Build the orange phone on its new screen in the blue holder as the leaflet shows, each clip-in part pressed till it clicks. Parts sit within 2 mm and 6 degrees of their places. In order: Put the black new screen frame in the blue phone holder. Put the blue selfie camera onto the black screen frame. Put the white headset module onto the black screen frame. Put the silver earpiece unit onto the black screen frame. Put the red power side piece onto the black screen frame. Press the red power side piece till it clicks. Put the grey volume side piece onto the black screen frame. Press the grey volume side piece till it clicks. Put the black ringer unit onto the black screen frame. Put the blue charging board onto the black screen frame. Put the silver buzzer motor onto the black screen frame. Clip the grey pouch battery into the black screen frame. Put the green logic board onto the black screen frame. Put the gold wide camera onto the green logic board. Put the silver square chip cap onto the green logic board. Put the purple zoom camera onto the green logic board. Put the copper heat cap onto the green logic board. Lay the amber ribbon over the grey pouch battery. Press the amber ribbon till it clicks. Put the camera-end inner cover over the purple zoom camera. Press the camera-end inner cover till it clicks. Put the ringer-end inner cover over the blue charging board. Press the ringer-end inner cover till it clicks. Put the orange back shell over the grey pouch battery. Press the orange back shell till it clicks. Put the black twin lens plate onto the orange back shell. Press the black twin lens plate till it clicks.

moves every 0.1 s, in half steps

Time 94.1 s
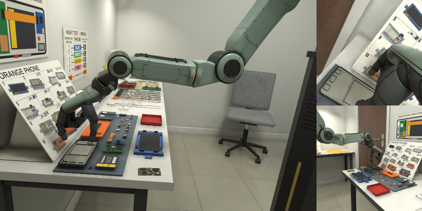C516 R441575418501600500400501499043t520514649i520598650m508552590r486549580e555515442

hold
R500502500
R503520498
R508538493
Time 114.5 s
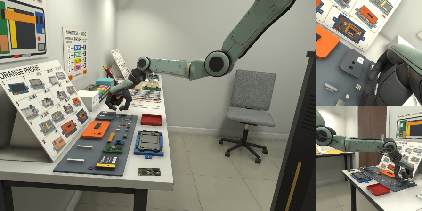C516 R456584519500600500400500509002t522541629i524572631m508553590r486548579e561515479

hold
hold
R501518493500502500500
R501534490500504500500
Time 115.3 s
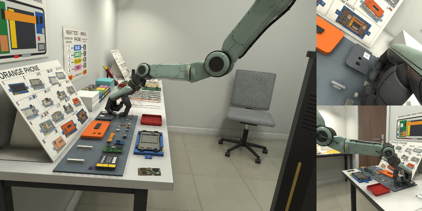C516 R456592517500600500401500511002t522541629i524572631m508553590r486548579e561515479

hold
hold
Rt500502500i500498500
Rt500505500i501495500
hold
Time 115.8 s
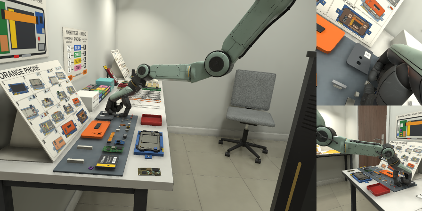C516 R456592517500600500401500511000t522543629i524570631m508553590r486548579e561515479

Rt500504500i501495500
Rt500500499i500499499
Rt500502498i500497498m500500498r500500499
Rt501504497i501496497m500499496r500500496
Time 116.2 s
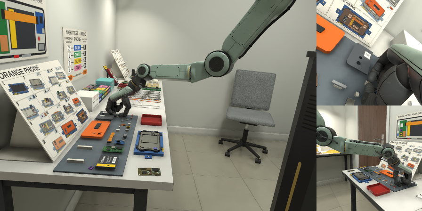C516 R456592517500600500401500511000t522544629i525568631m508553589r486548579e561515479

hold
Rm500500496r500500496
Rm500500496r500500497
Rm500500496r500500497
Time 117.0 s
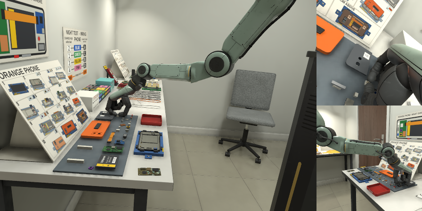C516 R456591517500600500401500511000t523544628i525568631m508552579r486550571e561516478

R512482473m500501497r500501497
R521482447
R531486425
R538490417i500496498m500501499r500501499
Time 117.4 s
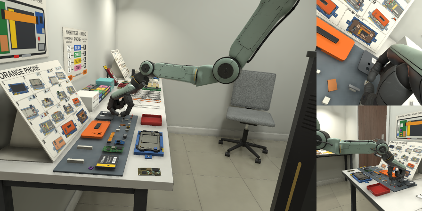C516 R461587506500600500401500511000t523544628i525568631m508553577r486550568e569521471

R539492414
R538494412
R538498412
R536498413
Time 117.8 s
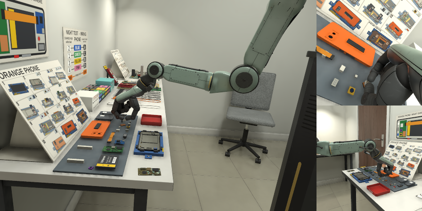C516 R470586487500600501401500511000t523544628i524568631m508554576r486551567e582526462

R538498412499498498500
R538500412
R538502412
R538502412
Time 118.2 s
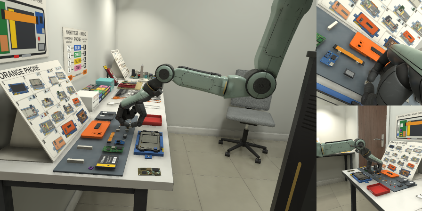C516 R478585467500600501401500511000t523544628i524568631m508554576r486551567e594529456

R537502415
R537504415
R539506414
R536506418
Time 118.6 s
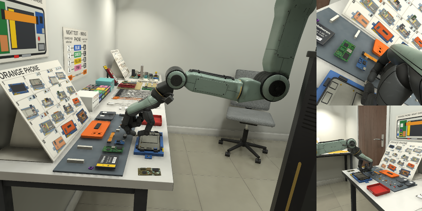C516 R487586448500600501401500511000t523544628i524568631m508554576r486551567e603530454

R531508428
R522510449
R514510467
R506508485
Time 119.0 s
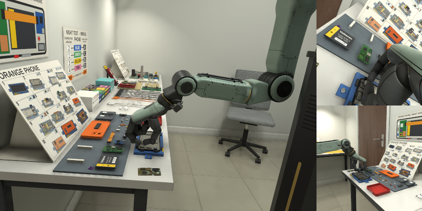C516 R492588436500600501401500511000t523544628i524568631m508554576r486551567e606530454

R503504496497498499500
R500500500
hold
hold
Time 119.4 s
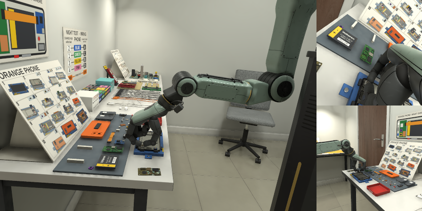C516 R492588435501600500400501510000t523544628i524568631m508554576r486551567e607530454

hold
R500504500501498502500
R500506500501496502500
R501508502500496500500
R500508500
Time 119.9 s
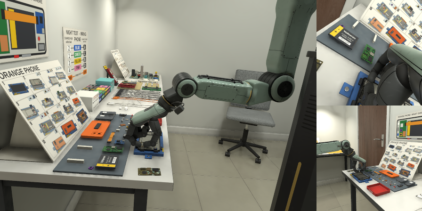C516 R492590435500600500400500508000t523544628i524568631m508554576r486551567e607530454

R500506500
hold
hold
R502500499
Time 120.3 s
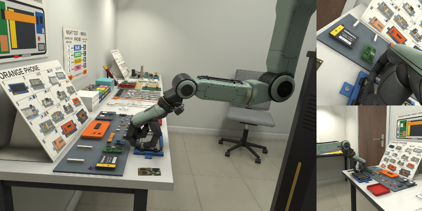C516 R492590435500600500400500507000t523544629i525568630m508554576r486551567e607530454

R502498499
R500500500
R500502500t500503499i501497499
R500502500t500501500i500499500
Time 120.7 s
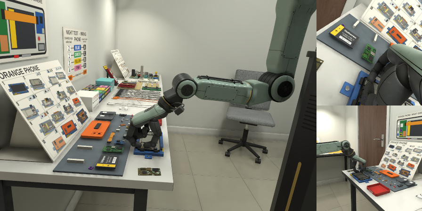C516 R492590435500600500400500507000t523544629i525568631m508554576r486551567e607530454

R500500500t500499500i500501500
R500492500
R498484501t500500499i500501500
R496478509t500498500i500502500m500499505r500498504
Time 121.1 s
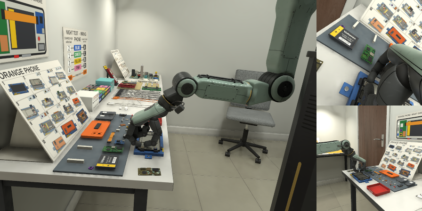C516 R492589435500600500400500507000t522544628i525569631m508554576r486551567e607530454

R493476516500502500500t500499500m500499507r500497507
R489482522500516500500m500500507r500498509
R487488526500530500500m500500507r500499507
R488492527500536500500m500500506r500500505
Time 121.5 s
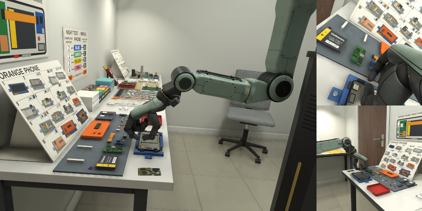C516 R490585440500600499402500519000t522543628i525570631m508553584r486548577e605530454

R488494527502538499500m500499505
R488494527502538499500
R488494527502538499500r500500501
R486496528501536502500
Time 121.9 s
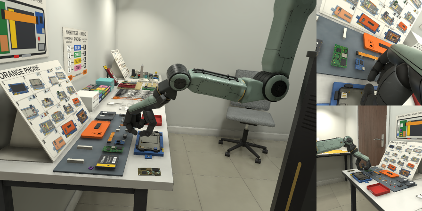C516 R487583446500600500412501547000t522542628i525570631m508552589r486548579e600529453

R486496528501536502500
R488498527502538499500
R488496527502538499500
R488498527502536499500
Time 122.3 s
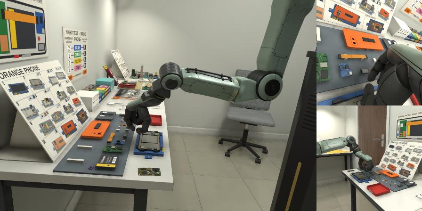C516 R484583452500600500429500570000t522542628i525570631m508552589r486548580e594529451

R488498527500536500500
R486498528500538500500
R488498527502538499500
R488498527502536499500
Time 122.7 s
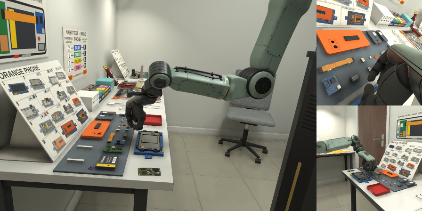C516 R482582459500600500452500588000t522542628i525570631m508552589r486548580e585527450

R486498528502536499500
R486500528500536500500
R488500527500536500500
R489500529501538497500
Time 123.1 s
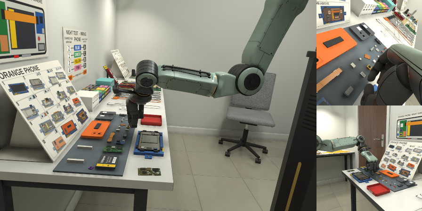C516 R479582465499600500479500598000t522542628i525570631m508552589r486548580e575525449

R488500527501536497500
R486502528500536500500
R488502527500534500500
R493502516500520500500
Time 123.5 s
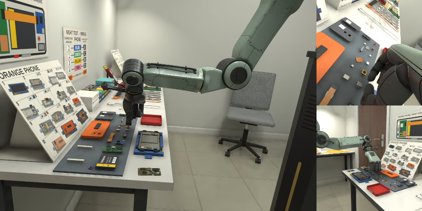C516 R476583471500600500507500600000t522542628i525570631m508552589r486548580e564520450

hold
R503500501502502499500
hold
hold
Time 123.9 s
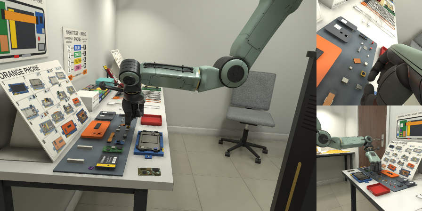C516 R476583472500600500510500599000t522542628i525570631m508552589r486548580e562520450

R496518500500492500500
R492534502500486500500
R497532502500490500500
R500524500
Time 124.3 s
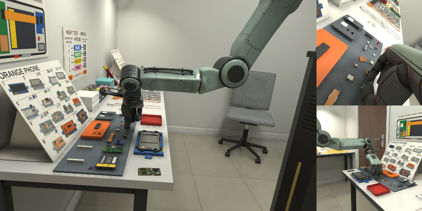C516 R475588472501600500504500600000t522542628i525570631m508552589r486548580e563520450

R502516499
R500510500
hold
hold
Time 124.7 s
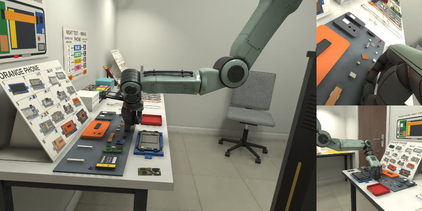C516 R475591472500600500503500600000t522542628i525570630m508552589r486548580e563520450

Rt500501500i500499500
Rt500505500i500495500
hold
Rt500504500i501495500
Rt500501499i500498499
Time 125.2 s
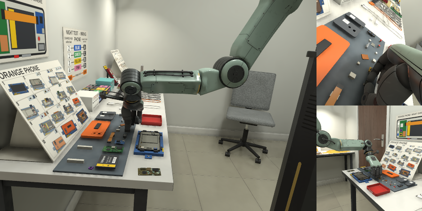C516 R475591472500600500503500600000t522545629i524568632m508552589r486548580e563520450

Rt501503497i501497497m500500498r500500497
Rt501504497i501496497m500500496r500500496
Rt501505498
Rm500500496r500500497
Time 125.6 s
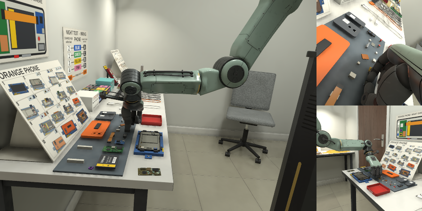C516 R475591472500600500503500600000t522545628i525568631m508552586r486548576e563520450

Ri500495498m500500496r500500497
Rm500500496r500500497
R500494500m500500496r500501497
R502488499m500500496r500501497
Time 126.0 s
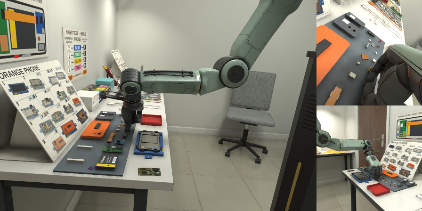C516 R475590472500600500503500600000t522545629i524567631m508552581r486549572e563520450

R509484488
R517482472m500501497r500501497
R530486451
R541490434500502500500
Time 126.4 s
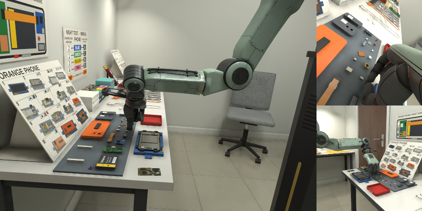C516 R479587466500600500503500600000t522545629i524567631m508553577r486550569e567521448

R548494425500504500500m500501499r500502498
R547496424
R547500424499504498500
R545504424
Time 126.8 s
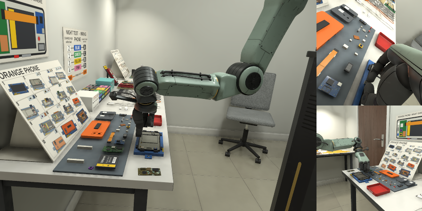C516 R489586449499600501506499600000t522545629i524567631m508554576r486552567e574524444

R544508427499504498500
R541510434497504499500
R530512451497504499500
R520512470499504498500
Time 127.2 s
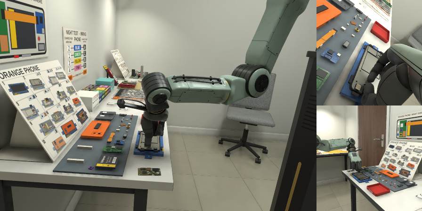C516 R498588435499600501509500600000t522545629i524567631m508554576r486552567e578525440

R508508486
hold
hold
hold
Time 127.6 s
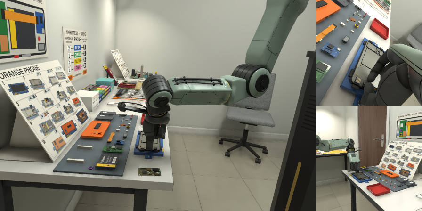C516 R499589434500600500510500599000t522545629i524567631m508554576r486552567e577524440

R502502499
R502506499
R503508501
R503508501
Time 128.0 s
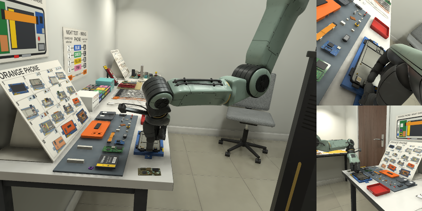C516 R499590434500600500510500600000t522545629i524567631m508554576r486552567e577524440

hold
hold
Rt501504498i501496498
Rt500501499i500499499
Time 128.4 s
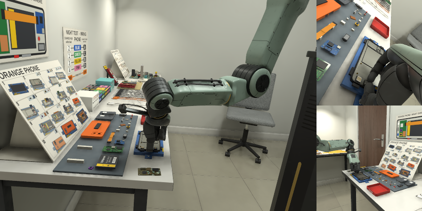C516 R499590434500600500510500600000t522545629i525567631m508554576r486552567e578524440

Rt500499500i500501500
hold
R500498500t500498500i500501500
R500490500i500501500
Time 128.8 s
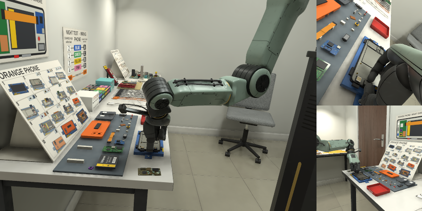C516 R499590434500600500510500600000t522543629i524568631m508554576r486552567e578524440

R499482503i500502500m500499503r500499503
R493478520t500497500i499504500m500498508r500498506
R488478544t500498500m500498509r500499506
R482482570m500499508r500499507
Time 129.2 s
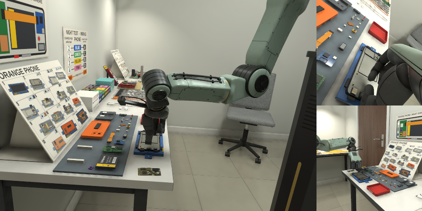C516 R497585440500600500510500600002t522541629i524572631m508552584r486550573e578525442

R475486590500498500500m499500506r500499506
R473490600m500500503r500498505
R473492600m500501502r500499503
R473494600
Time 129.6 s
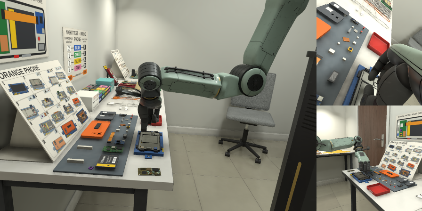C516 R492583462501600499509501600003t522541629i524573631m508552589r486549579e578525448

R471494599
R471494599m500500501
R472496601
R474498601501498502500
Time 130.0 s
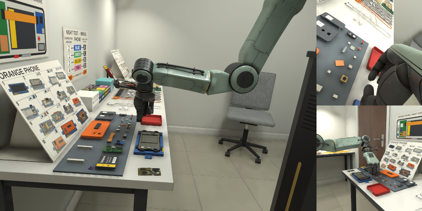C516 R486582484501600499509501600003t522541629i524573631m508552590r486549579e573524453

R472498601
R472498601
R472498601
R471500596
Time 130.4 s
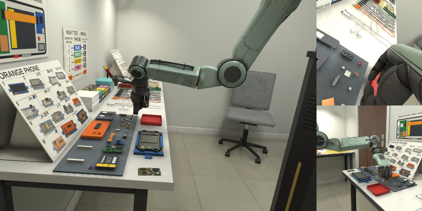C516 R480582507500600499508501600003t522541629i524573631m508552590r486549579e567521460

R474502588
R480502571503498501500
R488502548
R493500524
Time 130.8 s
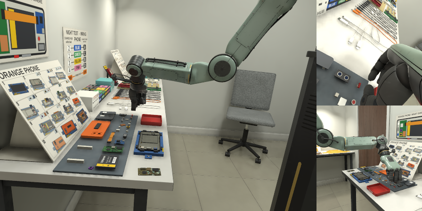C516 R476583521501600499507501600003t522541629i524573631m508552590r486549579e561518467

R497500506
hold
hold
R496516500500504500500
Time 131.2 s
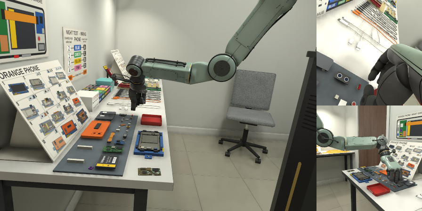C516 R476583521500600500508500600003t522541629i524573631m508552590r486549579e560518467

R493534499500506500500
R495534498
R497524499
R500514500
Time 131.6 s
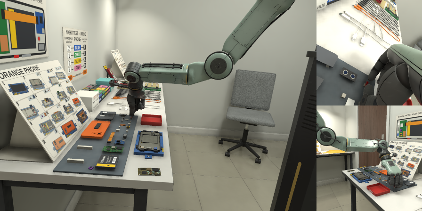C516 R475590521501600500510500599003t522541629i524573631m508552590r486549579e557516468

R503508501
R503504501
R500502500
Rt500502500i500498500
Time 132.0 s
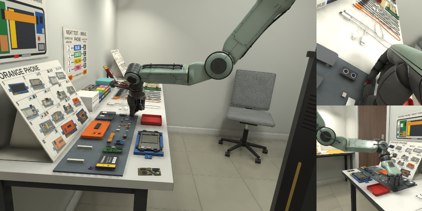C516 R475591521500600500510500600003t522541629i524573631m508552590r486549579e557516468

Rt500505500i501494500
hold
Rt500504500i501494499
Rt500500499i500498498
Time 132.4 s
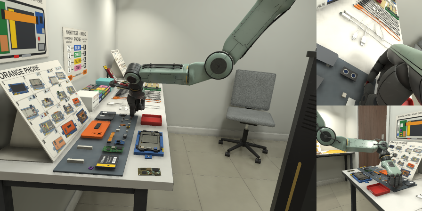C516 R475591521500600500510500600000t522544630i525568632m508552590r486549579e557516468

Rt501502497i501496497m500500497r500500498
Rt501503497m500499496r500500496
Rt501505498
Ri500496499m500500496r500500497
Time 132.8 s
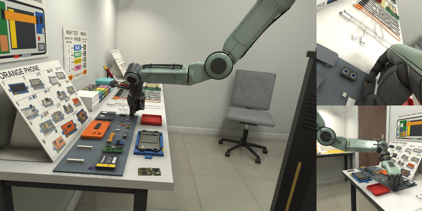C516 R475591521500600500510500600000t522543629i525568630m508551586r486549576e557516468

Rm500500496r500500497
Rm500500496r500500497
Ri501496498m500500496r500501497
R500494500m500500496r500501497
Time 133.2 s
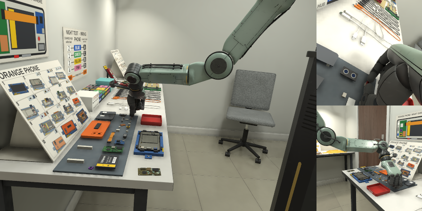C516 R475591521500600500510500600000t522543629i525568631m508552580r486549572e557516468

R502488499
R508486486m500501497r500501497
R515486469
R525488447
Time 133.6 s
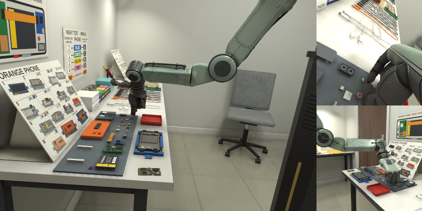C516 R477587516500600500510500600000t522543629i525568631m508553577r486551569e560518466

R533490429m500501499r500501498
R538494417
R541496413
R541498413
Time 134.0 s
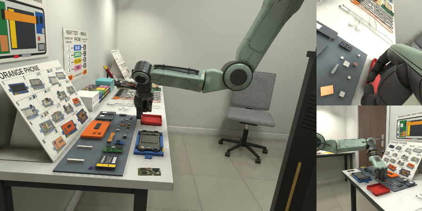C516 R486586497500600500510500600000t522543629i525568631m508554576r486552567e571523458

R541498413
R541500413
R542502412
R542502412
